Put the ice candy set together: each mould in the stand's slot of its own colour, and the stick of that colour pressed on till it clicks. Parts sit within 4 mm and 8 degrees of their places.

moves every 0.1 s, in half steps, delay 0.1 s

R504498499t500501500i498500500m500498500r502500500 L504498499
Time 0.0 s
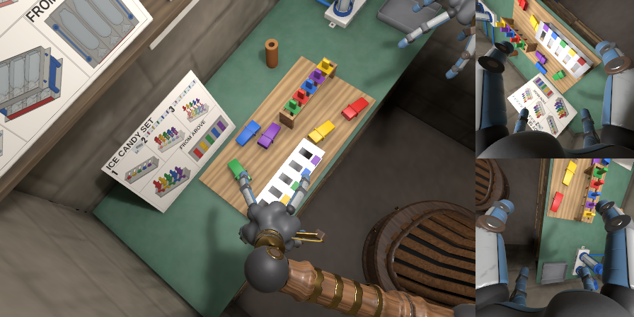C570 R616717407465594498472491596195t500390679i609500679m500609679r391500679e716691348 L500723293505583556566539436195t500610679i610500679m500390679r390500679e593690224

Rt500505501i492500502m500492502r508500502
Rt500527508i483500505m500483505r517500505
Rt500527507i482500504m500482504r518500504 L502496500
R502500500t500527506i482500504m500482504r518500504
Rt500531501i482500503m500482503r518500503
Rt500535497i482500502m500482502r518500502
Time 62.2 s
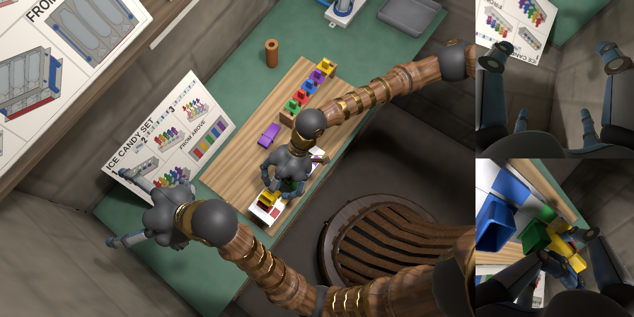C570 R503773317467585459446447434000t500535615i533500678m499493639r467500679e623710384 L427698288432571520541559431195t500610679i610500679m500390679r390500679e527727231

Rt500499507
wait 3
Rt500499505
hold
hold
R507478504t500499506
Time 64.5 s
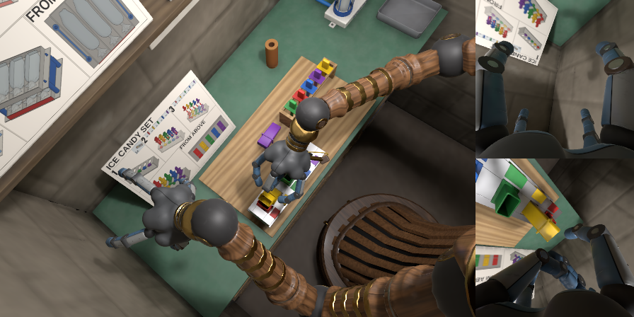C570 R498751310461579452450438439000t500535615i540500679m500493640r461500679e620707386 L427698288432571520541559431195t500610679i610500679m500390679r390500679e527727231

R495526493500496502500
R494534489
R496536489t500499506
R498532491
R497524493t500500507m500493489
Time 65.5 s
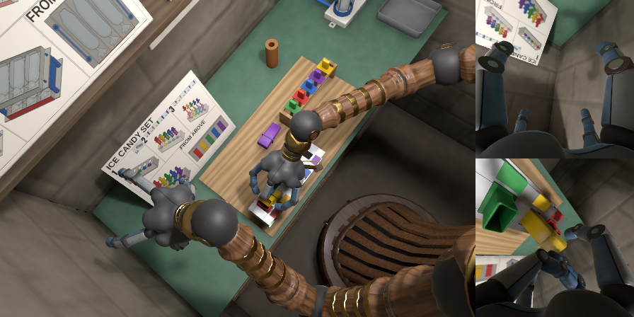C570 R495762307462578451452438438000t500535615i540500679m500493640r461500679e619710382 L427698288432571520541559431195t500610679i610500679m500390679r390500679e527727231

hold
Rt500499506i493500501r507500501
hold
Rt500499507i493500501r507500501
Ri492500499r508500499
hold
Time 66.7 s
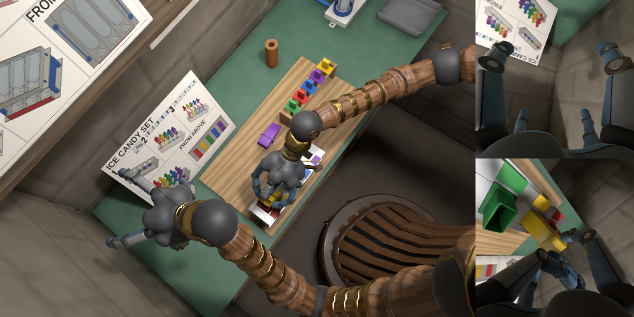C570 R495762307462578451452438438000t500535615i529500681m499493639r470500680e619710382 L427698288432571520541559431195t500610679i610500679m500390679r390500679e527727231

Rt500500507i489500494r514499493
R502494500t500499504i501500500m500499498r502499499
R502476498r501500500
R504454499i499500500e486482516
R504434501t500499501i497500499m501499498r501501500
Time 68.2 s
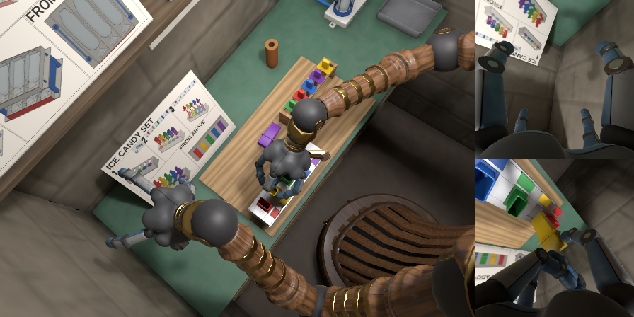C570 R499749312467585459447447434000t500534614i530500681m500494641r470500681e615703388 L427698288432571520541559431195t500610679i610500679m500390679r390500679e527727231

hold
R499514496t500500505m500492489
R498528491t500500506
R499530494t500500507
R502524498m500493489e498502498
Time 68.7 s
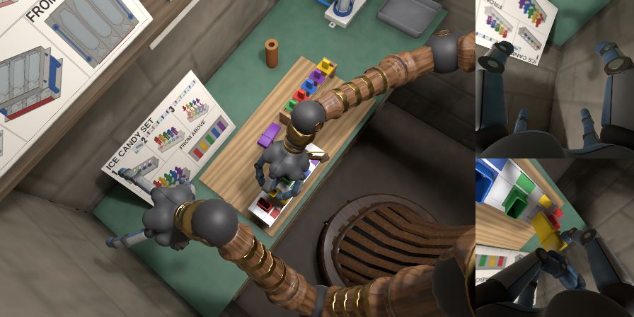C570 R499754311467585459447447434000t500535615i530500681m500493639r470500681e615705386 L427698288432571520541559431195t500610679i610500679m500390679r390500679e527727231

R505530503
R507538506
R512538511
R519536518
R519536518
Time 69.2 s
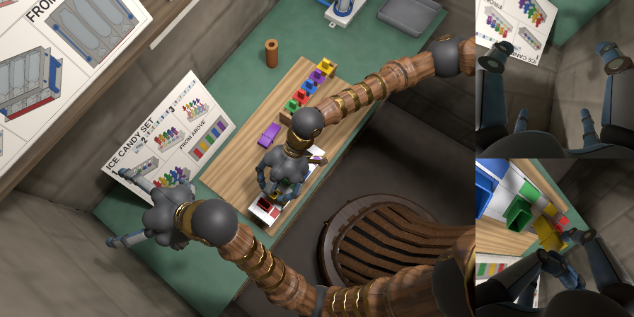C570 R500763313467585459447447434000t500535615i530500681m500493640r470500681e620708386 L427698288432571520541559431195t500610679i610500679m500390679r390500679e527727231

R514538513
R509534508
R505528503
R504516499
hold
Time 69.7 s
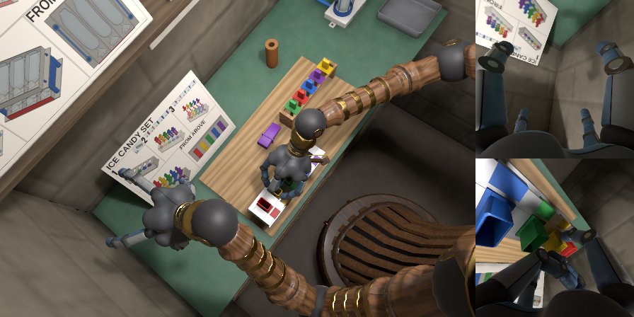C570 R502772316467585459447447434000t500535615i530500681m500493639r470500681e623711384 L427698288432571520541559431195t500610679i610500679m500390679r390500679e527727231

hold
hold
R502500498
hold
hold
R502500500
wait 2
Ri508500500r492500500
Ri507500499r493500499
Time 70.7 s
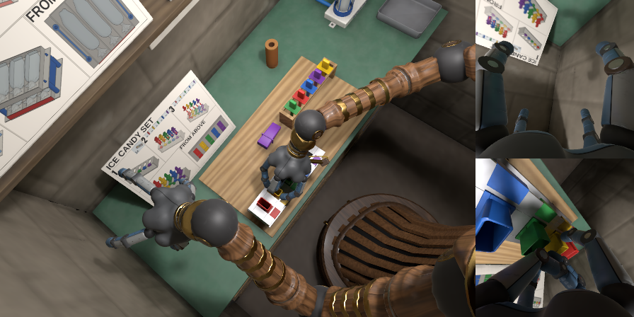C570 R502773316467585459447447434000t500535615i530500681m500493639r470501681e623711384 L427698288432571520541559431195t500610679i610500679m500390679r390500679e527727231

Ri507500499r493500499
Rt500499505i506500499r494500499
Ri504500500r497500500
Rr498500500
Rt500499506i501500500
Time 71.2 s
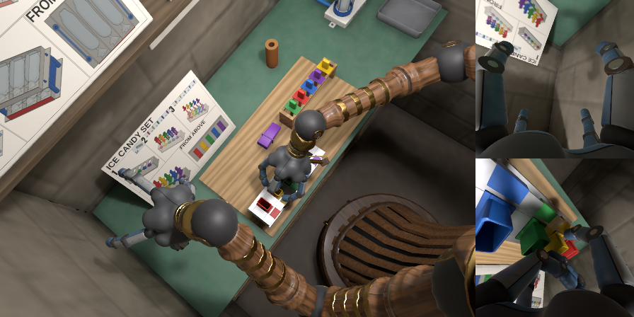C570 R502773316467585459447447434000t500535615i539500679m500493639r461501679e623711384 L427698288432571520541559431195t500610679i610500679m500390679r390500679e527727231

hold
Rt500500507
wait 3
Rt500499505
R504498501
R504496501
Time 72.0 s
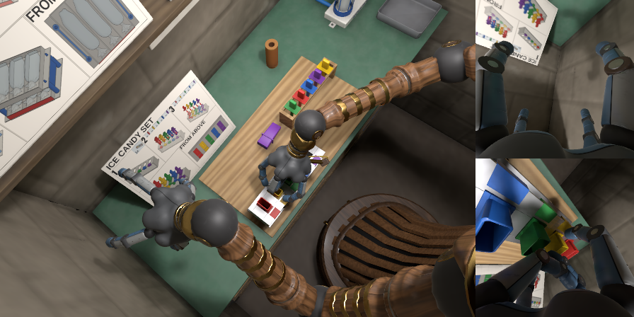C570 R502773316467585459447447434000t500535615i540500679m500493639r460501680e623711384 L427698288432571520541559431195t500610679i610500679m500390679r390500679e527727231

Rt500499506
hold
Rt500499507
R504496501
R507478504
R510458510e498482520
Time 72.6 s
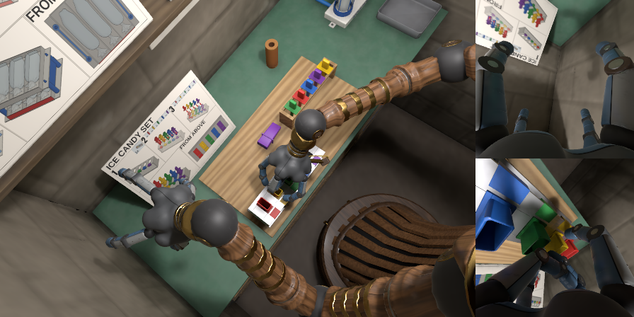C570 R502772316467585459447447434000t500535615i540500679m500493639r460501680e623711384 L427698288432571520541559431195t500610679i610500679m500390679r390500679e527727231

R510440521502498498500t500499505e491472531
R509432537505498497500
R499448561507498495500
R492472584509496494500
R486496595510496492500t500500506
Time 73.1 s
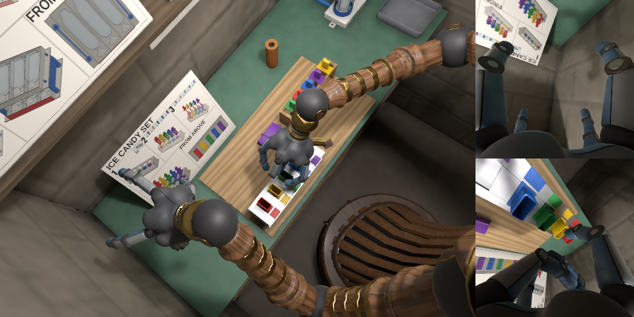C570 R503758327469587463446451431000t500535615i540500679m500493639r460501680e622704392 L427697288432571520541559431195t500610679i610500679m500390679r390500679e527727231

R483512597508496491500t500500507m500493489e478462528
R482524592508496491500e477464522
R483532590509498494500e475470513
R484544585511498494500
R485552579511498494500t500499505
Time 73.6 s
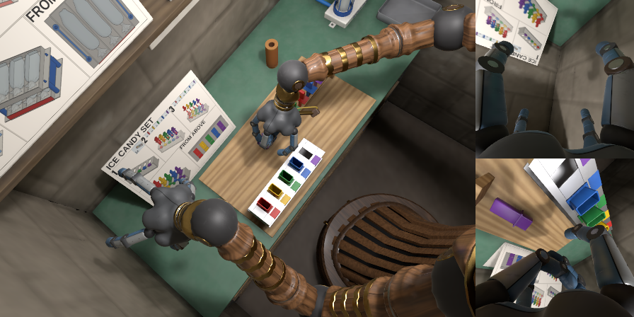C570 R498766356478593470446463425000t500535615i540500679m500493640r460501680e616694398 L427698288432571520541559431195t500610679i610500679m500390679r390500679e527727231

R487556563509496494500
R488558548509498494500
R490550527507500495500t500499506
R496538509506500499500
R502520500504500501500t500500507
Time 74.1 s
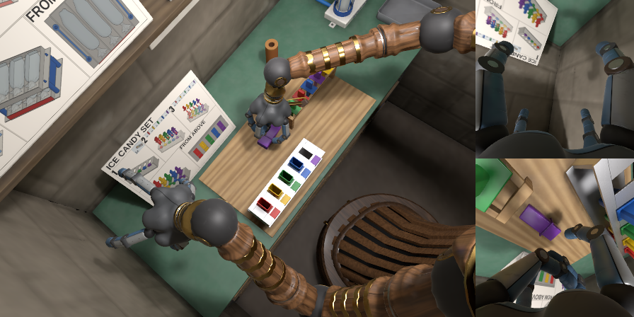C570 R494780367483595475445470422000t500535615i540500679m500493639r460501680e609692395 L427698288432571520541559431195t500610679i610500679m500390679r390500679e527727231

R504506499502500500500
hold
Rt500499507
Rt500499505m500493489
R501508496
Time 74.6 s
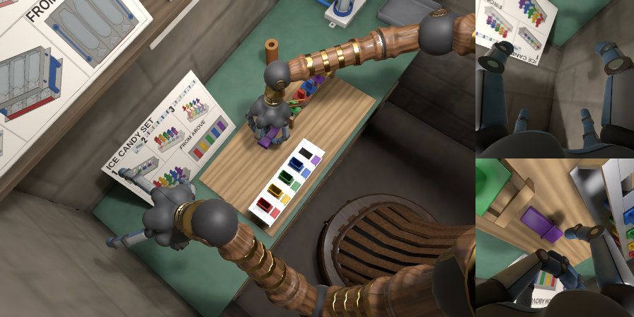C570 R494782367483596476445471421000t500535615i540500679m500493639r460501680e608693394 L427698288432571520541559431195t500610679i610500679m500390679r390500679e527727231

R499522494
R499532494t500499506e483502486
R499536496t500499507
R499534496
R501530494m500493490
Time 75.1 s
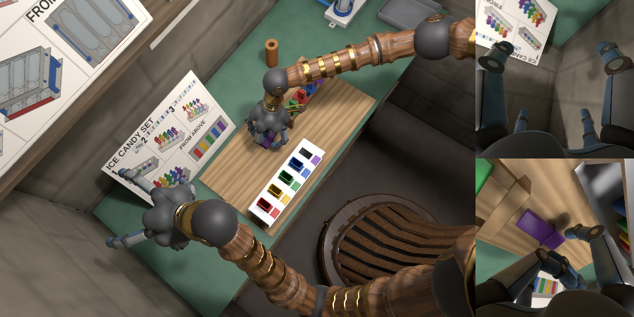C570 R493791366484596476446471421000t500535615i540500679m500493639r460501680e606695390 L427698288432571520541559431195t500610679i610500679m500390679r390500679e527727231

R501522496
R501512496
R502504498t500499505
hold
hold
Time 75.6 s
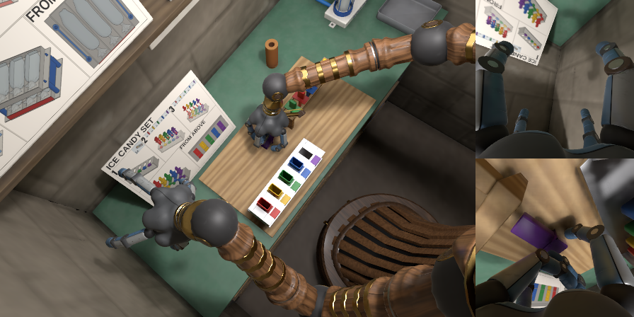C570 R493794365483596476445471421000t500535615i540500679m500493639r460501680e605696389 L427698288432571520541559431195t500610679i610500679m500390679r390500679e527727231

Rt500499506
Ri493500501r508499501
Rt500500507m500493489
Ri492500500r509500500
Ri492500498r508500498
Ri494500499
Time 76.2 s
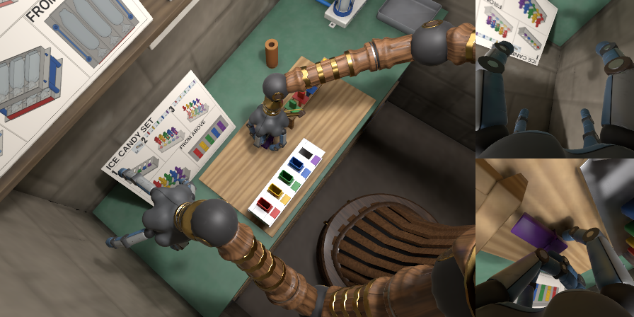C570 R493794365483596476445471421000t500535615i532500680m500493639r468500680e605696389 L427698288432571520541559431195t500610679i610500679m500390679r390500679e527727231

Rt500499505
Ri494499499r505500498
Ri491499497r507500497
Rt500499506i489499496r510500497
Rt500499507i488499495r512501496
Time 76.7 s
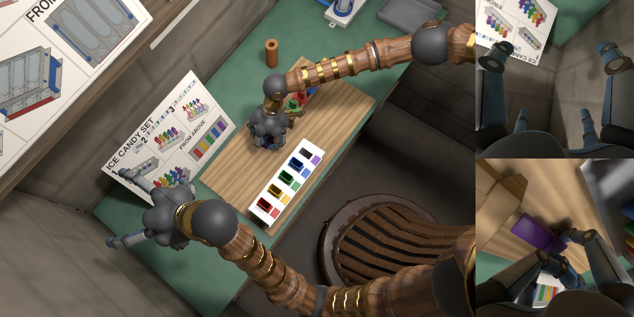C570 R493794365483596476445471421000t500535615i529500680m500493639r470500680e605696389 L427698288432571520541559431195t500610679i610500679m500390679r390500679e527727231

Ri488499494r513501495
Rr515501493
hold
R502494500t500499504i499501500m500499498r501499500
R504476501t500499501r500499500
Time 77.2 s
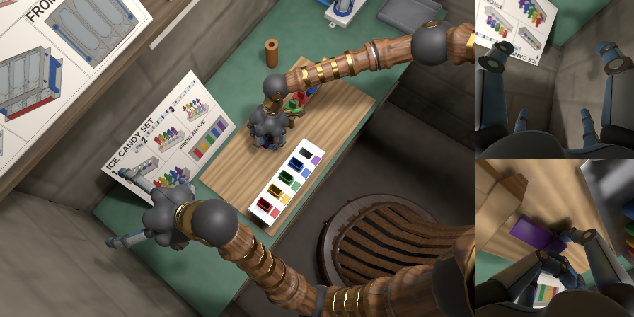C570 R493794365483596476445471421000t500535615i529499680m500493640r471501680e605696389 L427698288432571520541559431195t500610679i610500679m500390679r390500679e527727231

R504452501m500499498
R502430498t500499501
R504414499i498499499r502501499e503472531
R511406496495500503500t500499503e516474538
R522402492491502504500
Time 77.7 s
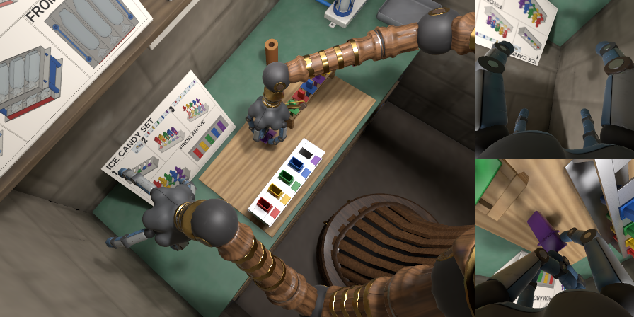C570 R494775365482595476446469422000t500534614i530499680m500493640r469500680e609691397 L427698288432571520541559431195t500610679i610500679m500390679r390500679e527727231

R542408484486504507500
R560416478486504509500
R572428470486502509500
R579436466484502509500e585526516
R586448463484502509500e591530507
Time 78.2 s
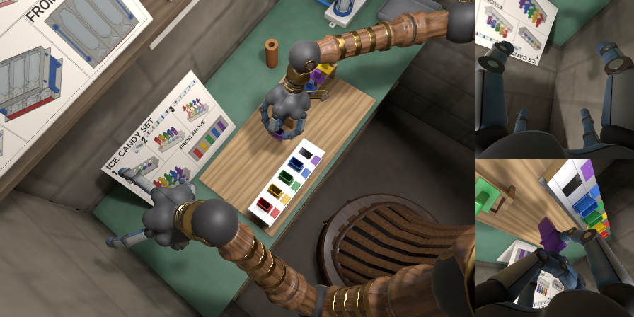C570 R507754360473590467446457427000t500534615i530499680m500493640r469501680e626695403 L427697288432571520541559431195t500610679i610500679m500390679r390500679e527727231

R590462462484502507500e595538494
R586486463486502507500e594544481
R577510467488502508500e586544471
R550526478489502506500
R523532489
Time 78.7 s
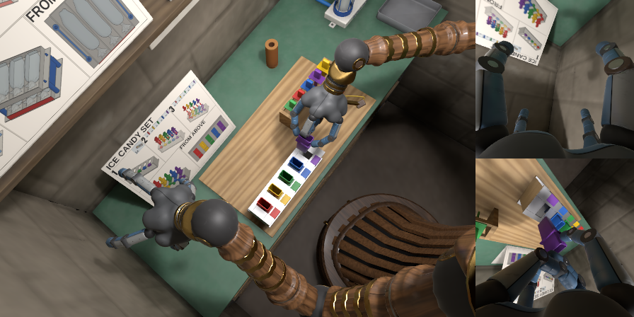C570 R528749350464583458448445435000t500534614i530499680m500493640r469501680e652706400 L427697288432571520541559431195t500610679i610500679m500390679r390500679e527727231

R509524496496500499500
hold
hold
hold
R506506501498502500500t500500505m500492489
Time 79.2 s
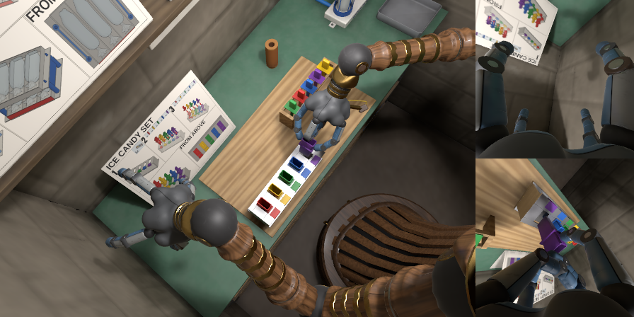C570 R529753349464582456448443437000t500534615i530499680m500494640r469501680e657709397 L427698288432571520541559431195t500610679i610500679m500390679r390500679e527727231

R507514504497504497500
R508528502498504498500t500500506
R504538499m500493489
R499540496t500500507
R497538493
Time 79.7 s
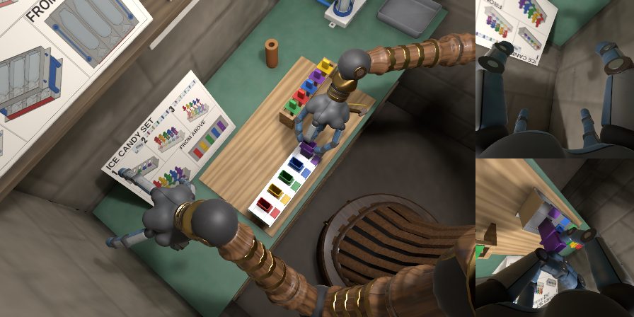C570 R530761350464582455446443439000t500535615i530499680m500493639r469501680e658711395 L427698288432571520541559431195t500610679i610500679m500390679r390500679e527727231

R497540493
R501540496
R502538498
R502532498
R502520498
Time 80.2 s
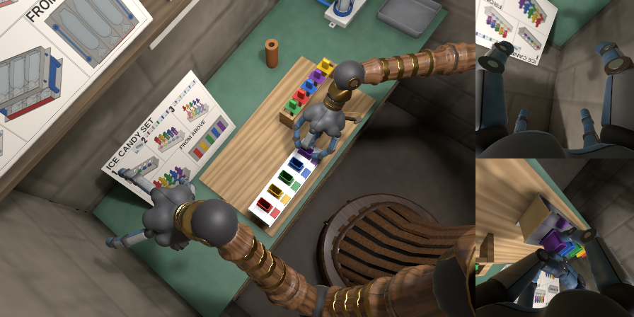C570 R529773348464582455446443439000t500535615i530499680m500493639r470501680e658715390 L427698288432571520541559431195t500610679i610500679m500390679r390500679e527727231

hold
hold
hold
Ri508500500r492500500
Ri507500499r493500499
Ri507500499r493500499
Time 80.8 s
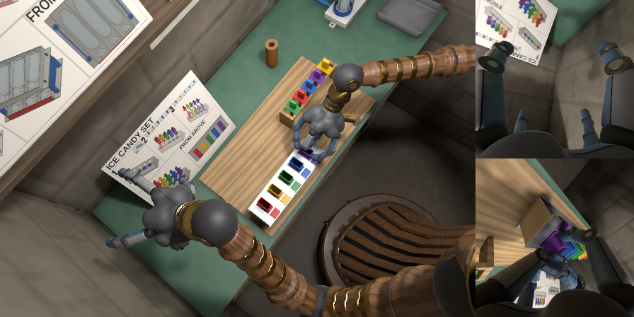C570 R529773348464582455446443439000t500535615i533499680m500493639r467501680e658715390 L427698288432571520541559431195t500610679i610500679m500390679r390500679e527727231

Rt500499505i506500500r494499500
Ri504501500r497499500
hold
hold
Rt500499507
Rt500500507
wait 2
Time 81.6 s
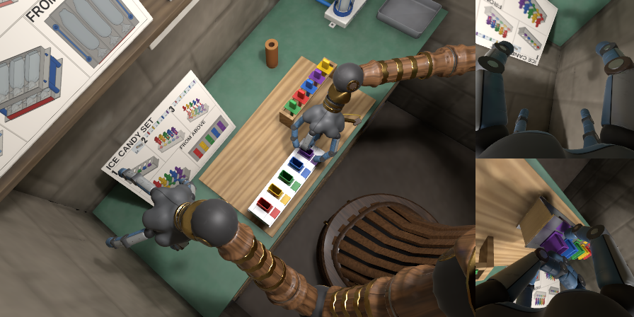C570 R529773348464582455446443438000t500535615i540500679m500493639r461500679e658715390 L427698288432571520541559431195t500610679i610500679m500390679r390500679e527727231

R507478506t500499507
R512456513t500499505
R514438521
R514428532e502472537
R511430553502498498500t500499506
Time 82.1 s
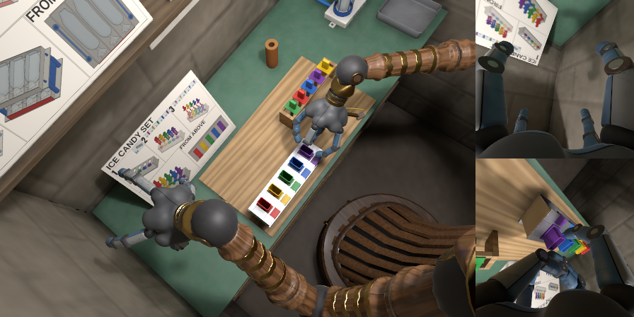C570 R531763352464582456446443439000t500535615i540500679m500493639r461500679e660711395 L427698288432571520541559431195t500610679i610500679m500390679r390500679e527727231

R508440575
R506454587502498500500t500500507
R505464593502498500500
R504474597
R501482598502498498500t500499507
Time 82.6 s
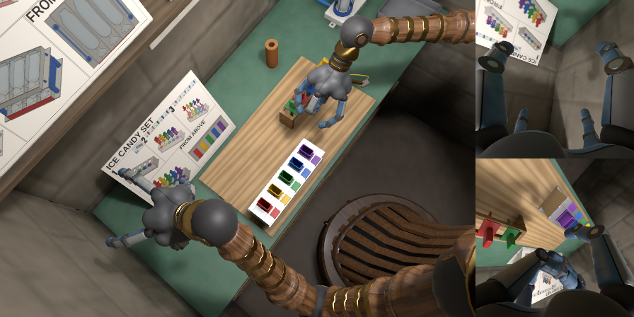C570 R532751372465583457446445436000t500535615i540500679m500493639r461500679e661703404 L427698288432571520541559431195t500610679i610500679m500390679r390500679e527727231

R499492598t500499505e489462532
R498504596
R496520585502500500500
R494532568504500501500t500499506
R494538538
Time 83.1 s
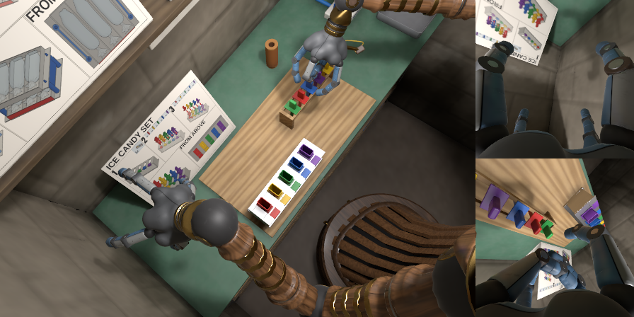C570 R531750398466584457447446435000t500535615i540500679m500493639r461500679e658695411 L427697288432571520541559431195t500610679i610500679m500390679r390500679e527727231

R495536513t500499507
R498520500502500498500
hold
R502500498502500500500
Rt500499505
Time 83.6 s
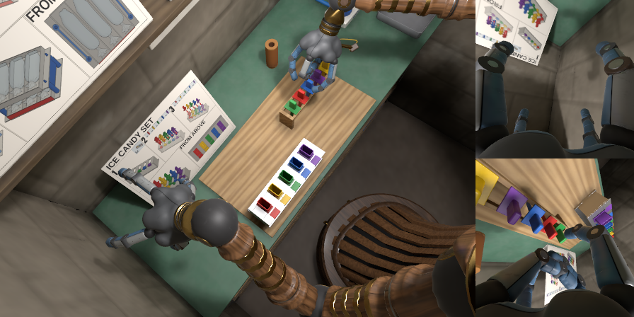C570 R529757403467585458447447434000t500535615i540500679m500493639r461500679e655695410 L427697288432571520541559431195t500610679i610500679m500390679r390500679e527727231

R502500498
R501508496
R500520492
R496532489t500500506e491506494
R494536489t500500507m500493489
